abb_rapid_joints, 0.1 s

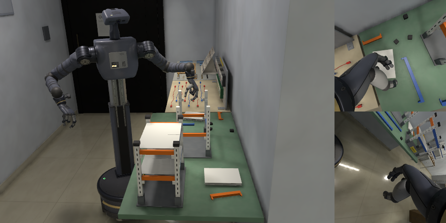R joints -45 47 27 126 63 -56 -49, 317 -392 144, 14 -25 -96, 64 76 -11, 40, tips 15 19 124, 24 74 125, 7 74 125, -10 40 66, -21 39 60. L joints -48 34 53 125 57 -88 69, 236 479 190, 10 -57 -82, -24 -81 53, 40, tips 15 -19 125, 24 -74 126, 6 -75 125, -10 -40 66, -22 -39 60. Torso joints 858. Base. Camera 2233 -288 903, -89 27 -36, 30 95 -4
T_ROB_R: MoveAbsJ [-45.4,46.6,27.0,126.2,62.8,-55.5,-49.4], vmax, fine, tool0;
T_ROB_R: g_MoveTo 40.2;
T_ROB_R: Set_thumb [15.0,19.0,124.1];
T_ROB_R: Set_index [23.7,74.4,125.4];
T_ROB_R: Set_middle [6.6,74.1,125.3];
T_ROB_R: Set_ring [-9.7,40.3,65.7];
T_ROB_R: Set_little [-21.4,39.1,59.7];
T_ROB_L: MoveAbsJ [-48.0,33.8,52.9,125.1,57.4,-88.2,68.7], vmax, fine, tool0;
T_ROB_L: g_MoveTo 40.2;
T_ROB_L: Set_thumb [15.1,-19.1,124.6];
T_ROB_L: Set_index [24.1,-74.1,125.8];
T_ROB_L: Set_middle [6.5,-74.5,125.0];
T_ROB_L: Set_ring [-9.9,-40.5,66.1];
T_ROB_L: Set_little [-21.6,-39.4,59.9];
Set_torso [858.5];
Set_base [0.0,0.0,0.0];

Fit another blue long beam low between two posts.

T_ROB_R: MoveAbsJ [-45.2,46.6,26.9,126.4,62.5,-55.7,-49.0], vmax, fine, tool0;
T_ROB_R: g_MoveTo 40.5;
T_ROB_R: Set_thumb [15.1,18.4,124.6];
T_ROB_R: Set_index [23.6,73.8,125.3];
T_ROB_R: Set_middle [6.6,73.9,125.2];
T_ROB_R: Set_ring [-9.7,40.5,65.7];
T_ROB_R: Set_little [-21.3,39.3,59.6];
T_ROB_L: MoveAbsJ [-48.2,33.5,53.2,125.0,57.6,-88.1,68.3], vmax, fine, tool0;
T_ROB_L: g_MoveTo 40.3;
T_ROB_L: Set_thumb [15.4,-18.8,123.9];
T_ROB_L: Set_middle [6.4,-74.7,125.1];
T_ROB_L: Set_ring [-9.9,-40.5,66.2];
T_ROB_L: Set_little [-21.4,-39.4,60.0];
Set_base [0.6,0.0,4.1];
